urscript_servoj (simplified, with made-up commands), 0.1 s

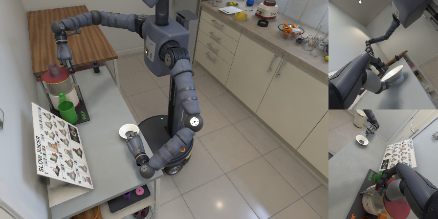R joints 89 44 -82 86 115 -72 -45, 553 -146 1013, -1 -1 -100, 9 100 -1, 12, tips 12 33 123, 24 54 123, 7 66 125, -10 40 60, -21 40 54. L joints 6 56 -23 65 149 -99 -116, 363 340 804, 0 -81 -59, 0 59 -81, 30, tips 15 -24 124, 23 -69 126, 6 -69 125, -10 -40 66, -21 -39 60. Torso joints 664. Base. Camera 559 1033 1718, -34 -63 -69, -90 44 4
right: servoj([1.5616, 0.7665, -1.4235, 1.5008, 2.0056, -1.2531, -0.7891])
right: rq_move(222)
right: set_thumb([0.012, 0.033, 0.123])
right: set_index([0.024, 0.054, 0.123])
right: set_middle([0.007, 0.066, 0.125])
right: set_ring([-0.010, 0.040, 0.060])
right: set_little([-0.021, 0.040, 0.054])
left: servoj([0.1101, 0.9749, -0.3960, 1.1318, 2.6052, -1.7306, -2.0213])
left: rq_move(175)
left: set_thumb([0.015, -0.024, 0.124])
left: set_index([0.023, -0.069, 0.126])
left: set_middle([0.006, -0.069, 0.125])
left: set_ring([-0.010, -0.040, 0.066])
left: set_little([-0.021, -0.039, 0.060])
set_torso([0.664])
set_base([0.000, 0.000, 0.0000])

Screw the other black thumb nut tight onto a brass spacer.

right: servoj([1.5679, 0.8070, -1.4525, 1.5863, 1.9007, -1.1336, -0.5682])
right: rq_move(255)
right: set_thumb([0.021, 0.062, 0.111])
right: set_index([0.022, 0.047, 0.120])
right: set_middle([0.005, 0.046, 0.117])
right: set_ring([-0.010, 0.041, 0.057])
right: set_little([-0.021, 0.040, 0.053])
left: servoj([0.1281, 0.9554, -0.4076, 1.0963, 2.5900, -1.7448, -2.0314])
left: rq_move(176)
left: set_middle([0.006, -0.070, 0.125])
set_torso([0.671])
set_base([0.000, 0.000, -0.0001])
